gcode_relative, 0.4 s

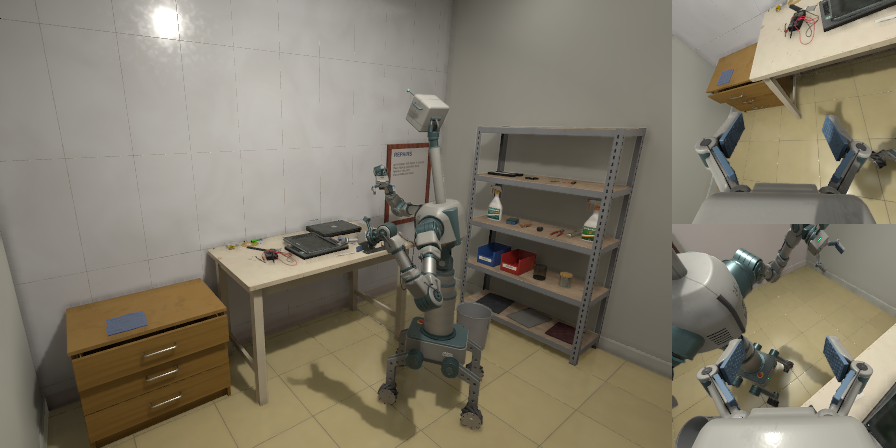R 363 -82 1143, -37 81 -45, 91 41 -3, 96. L 374 456 990, 85 -21 -49, -45 -78 -43, 96. Base. Camera -169 1922 1532, 37 -89 -27, -92 -38 0

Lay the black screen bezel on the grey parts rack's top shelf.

T1 G91 G1 X0.3 Y-6.5 Z-0.6 A0.2 B0.0 C0.0 S96.0
T2 G91 G1 X0.3 Y-5.7 Z2.5 A0.2 B0.0 C0.0 S96.0
M100 (base) 6.8 14.5 5.6
